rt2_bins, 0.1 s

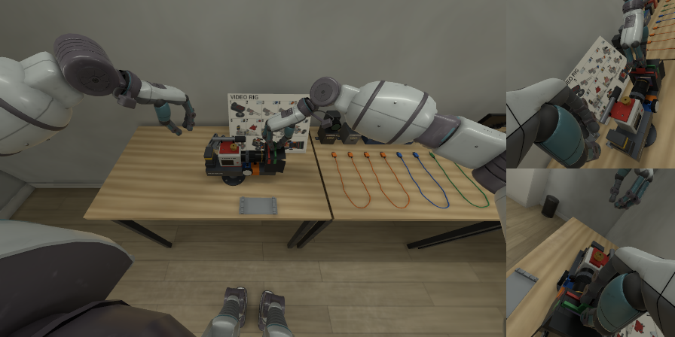R 583 -9 226, 0 8 -100, -9 99 8, 4, tips 21 42 153, 33 67 155, 9 67 154. L 499 302 347, 1 0 -100, -86 50 -1, 15, tips 21 -40 153, 33 -75 154, 9 -76 155. Base. Head 8 54. Camera 101 10 717, 58 8 -81, 14 -99 0

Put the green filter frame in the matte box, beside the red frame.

0 128 127 128 128 128 128 241 128 126 128 128 130 128 128 129 128 128 128 128 128 128 128 223 128 128 128 128 128 128 128 128 128 128 128 128 128 128
